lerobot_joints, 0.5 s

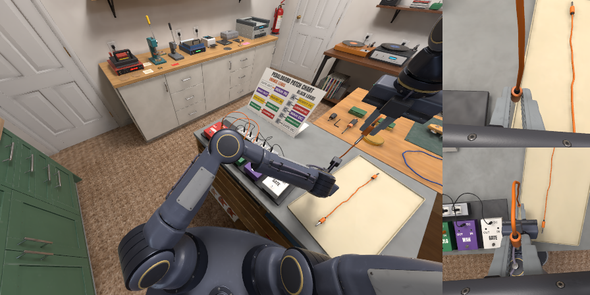R joints 2 0 8 73 -28 100 39, 386 -349 421, 12 -11 -99, -67 -75 0, 13. L joints -39 78 43 74 -102 49 73, 404 -377 112, 50 -50 -71, -71 -70 0, 13. Torso joints 578. Base. Camera 49 7 688, 64 8 -77, 12 -99 0
{"right_j1.pos": 2.0, "right_j2.pos": -0.2, "right_j3.pos": 7.7, "right_j4.pos": 73.3, "right_j5.pos": -27.6, "right_j6.pos": 100.5, "right_j7.pos": 39.5, "right_grip.pos": 12, "left_j1.pos": -38.8, "left_j2.pos": 77.5, "left_j3.pos": 43.5, "left_j4.pos": 73.7, "left_j5.pos": -102.3, "left_j6.pos": 48.9, "left_j7.pos": 73.4, "left_grip.pos": 12, "t1.pos": 578.2, "forward.pos": 0.0, "left.pos": 0.0, "turn_left.pos": 0.0}

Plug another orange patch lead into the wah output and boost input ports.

{"right_j1.pos": -2.4, "right_j2.pos": 1.4, "right_j3.pos": 11.9, "right_j4.pos": 80.0, "right_j5.pos": -32.9, "right_j6.pos": 90.6, "right_j7.pos": 47.5, "right_grip.pos": 0, "left_j1.pos": -28.2, "left_j2.pos": 61.4, "left_j3.pos": 46.8, "left_j4.pos": 94.3, "left_j5.pos": -100.2, "left_j6.pos": 50.2, "left_j7.pos": 77.4, "left_grip.pos": 0, "t1.pos": 577.4, "forward.pos": 0.3, "left.pos": 0.1, "turn_left.pos": 0.0}
